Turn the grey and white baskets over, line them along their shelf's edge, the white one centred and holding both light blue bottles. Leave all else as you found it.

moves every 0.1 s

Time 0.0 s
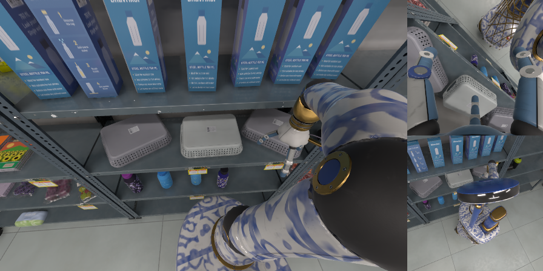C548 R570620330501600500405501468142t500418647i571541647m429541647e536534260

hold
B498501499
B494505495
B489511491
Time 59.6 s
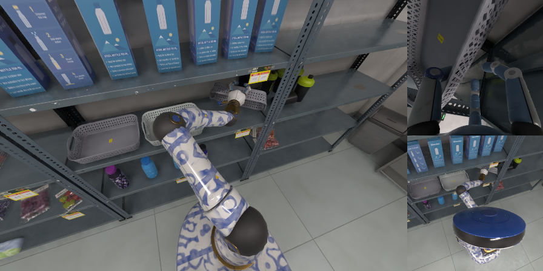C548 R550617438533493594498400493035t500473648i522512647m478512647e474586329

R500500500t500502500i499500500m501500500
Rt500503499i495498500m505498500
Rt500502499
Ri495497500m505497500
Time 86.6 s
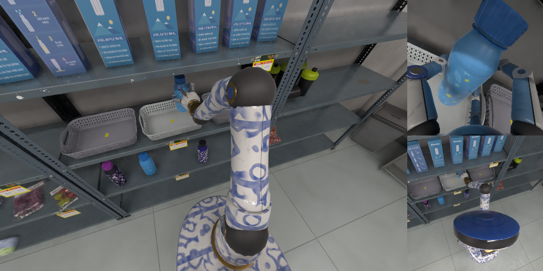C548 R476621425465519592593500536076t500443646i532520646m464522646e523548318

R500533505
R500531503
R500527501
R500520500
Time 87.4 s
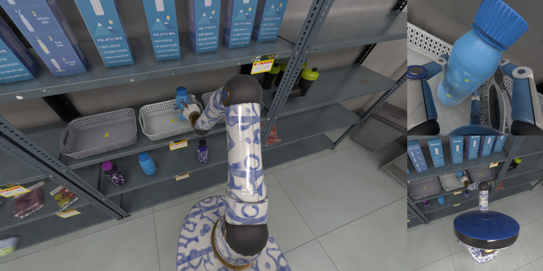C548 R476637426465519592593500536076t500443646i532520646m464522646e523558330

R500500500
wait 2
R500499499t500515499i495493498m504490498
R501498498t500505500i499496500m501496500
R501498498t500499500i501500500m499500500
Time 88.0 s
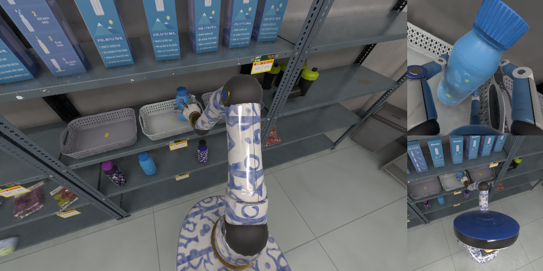C548 R476637426465519592593500536077t500442646i532521646m463523646e523558330

R501497498t500499500i502500500m499500500
R501497498t500499500i502500500m498501500
R501495496t500499500i503501500m498501500
R503491492t500496500i508503500m493503500
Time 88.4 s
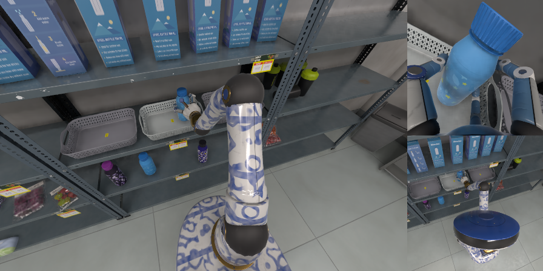C548 R477635424465519592593500536082t500440646i534522646m461524646e523556329

R505486488500500499500t500489500i518508500m486507500
R506479484t500489500i522511500m483509500
R508475480t500487501i522511501m482510500
R510474475t500492501i514508500m488506500
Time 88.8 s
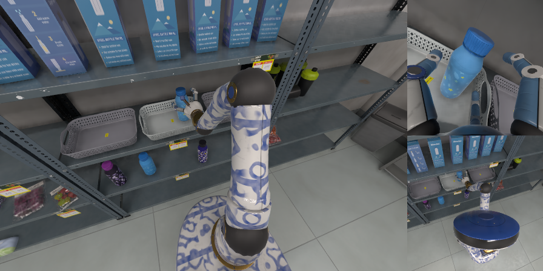C548 R480626417465519592593499536124t500425647i558534647m442534647e524549320

R512476470501500501500t500495500i507504500
R513480466t500501500
R514484465502500501500t500503500
R511488473t500505500
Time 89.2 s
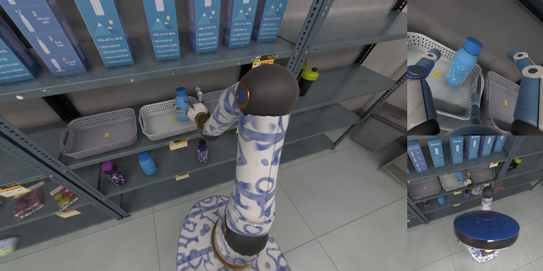C548 R485618403465517592593500536130t500425647i562536647m438536647e526540306

R507493483501500500500
R503497491
hold
hold
hold
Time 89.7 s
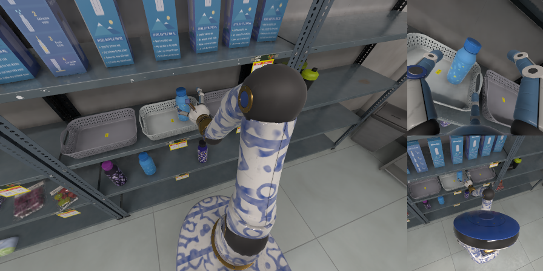C548 R486617399465516592593500536128t500428647i562536647m438536647e526538301

R498500495498495502500t500494500i506503500m494503500
R495501487495488504500
R491503476491479506500t500495500
R487506468488472507500m499501500
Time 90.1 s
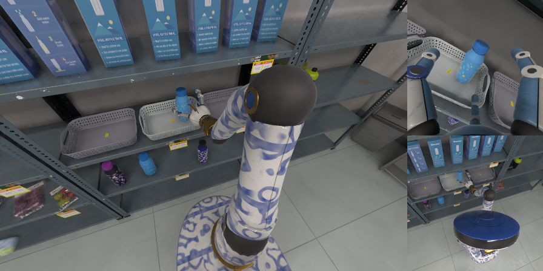C548 R484617394449520584586507550140t500422647i568539647m432539647e528537298

R485512464486469507500
R484519464487470505500
R485531468493476504500
R486540472498483504500e513522544
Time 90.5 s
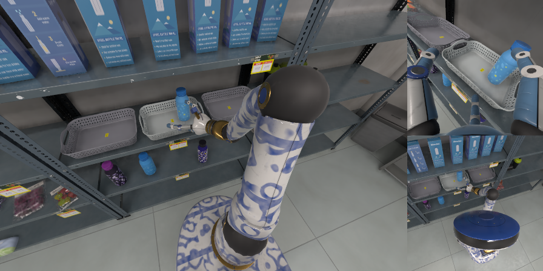C548 R476626378420526554559523577141t500421647i568539647m432539647e535540304

R486547476502488504500e513530553
R486551477504490504500
R487552478504492504500
R487551478504493503500
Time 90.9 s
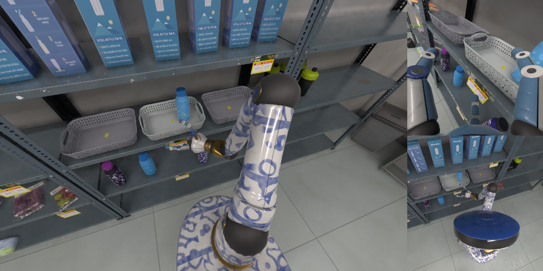C548 R470647368411518543546522586141t500421647i568539647m432539647e540556327

R484550479504497501500
R482549481503501499500
R478549483501506496500
R475549484499511493500
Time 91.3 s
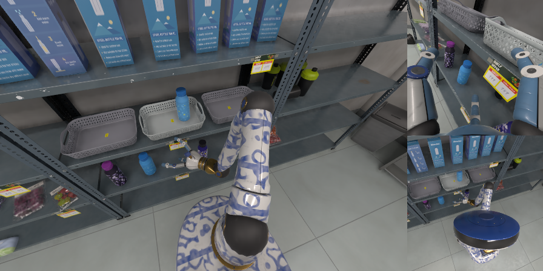C548 R462668360412517544547518587141t500421647i568539647m432539647e539580345

R474548484498514491500e463550524
R474547485498515490500
R473547488499514491500
R474546491500513493500
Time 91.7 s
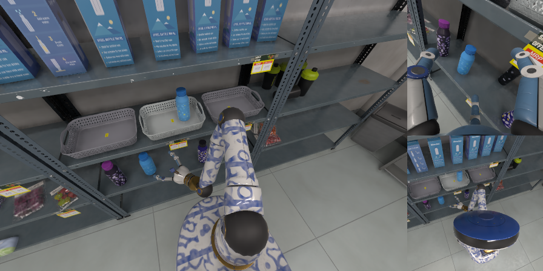C548 R451689354425527560565512575141t500421647i568539647m432539647e523604353

R475544497502512497500
R476543502504510499500
R476542505506509500500
R476541507507508501500
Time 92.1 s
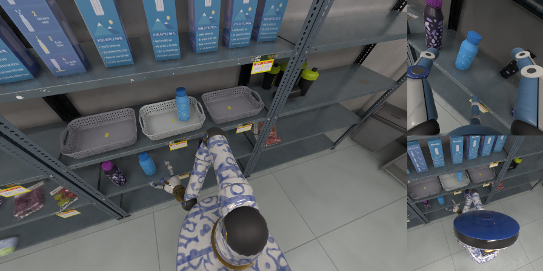C548 R441708355436525572576506565141t500421647i568539647m432539647e510629352

R476540508507508501500
R477538509506508501500
R477532513505506501500
R478524519504504500500
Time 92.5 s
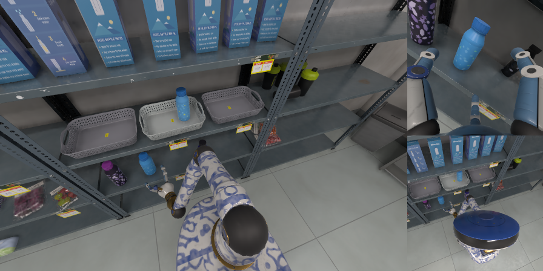C548 R432724359444517581582501557141t500421647i568539647m432539647e500649344

R479514524502502500500
R481506525
R486501521
R490499515
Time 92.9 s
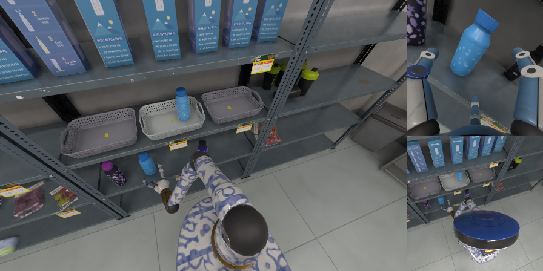C548 R424729368445516582583500555141t500421647i568539647m432539647e496652341

R495499508
hold
hold
R500499501
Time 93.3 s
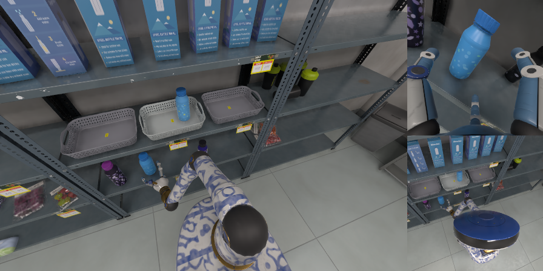C548 R423729370445516582583500556141t500421647i568539647m432539647e496651341

R500499501
hold
R500499501
hold
hold
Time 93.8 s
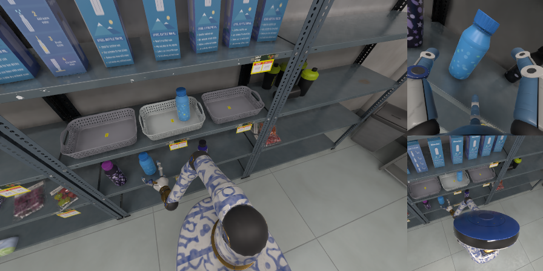C548 R423729370445516582583500556141t500421647i568539647m432539647e496651342

hold
R498500503
R495500507
R491501513
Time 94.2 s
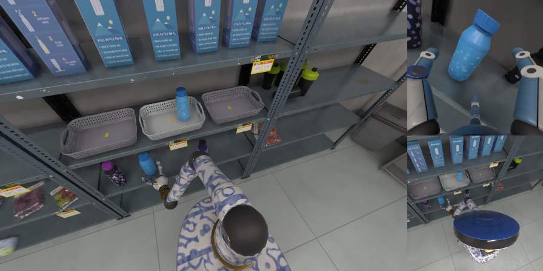C548 R421729372445516582583500556141t500421647i568539647m432539647e496651341

R487501518
R485501522
R484502523
R485502522
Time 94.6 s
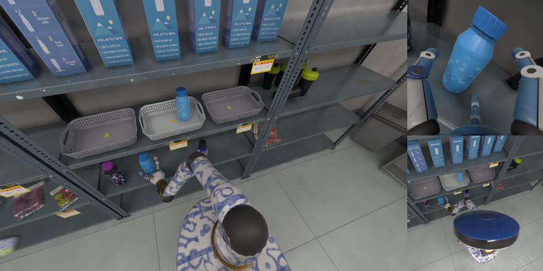C548 R415730382445515582583500556141t500421647i568539647m432539647e493652340

R486502519
R489501516
R491501513
R494501509
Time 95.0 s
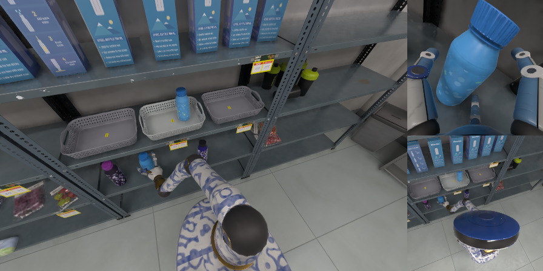C548 R410731388445516582583500556141t500421647i568539647m432539647e490653338

R496500505
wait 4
R500500500
hold
R500501499
